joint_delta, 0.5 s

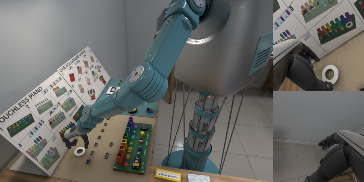R joints 64 36 -78 94 35 -68 64, 543 -165 255, 0 0 -100, 100 0 0, 96, tips 15 -12 123, 21 106 124, 4 106 125. L joints -31 52 5 72 21 -25 64, 219 655 46, 0 0 -100, -63 -78 0, 40, tips 15 -9 124, 15 -84 125, 6 -44 74. Torso joints 494. Base. Camera -376 774 668, 67 -52 -53, -62 -78 -2

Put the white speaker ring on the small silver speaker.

L560471463431486532479501t500500500i500500500m500500500 B500500500
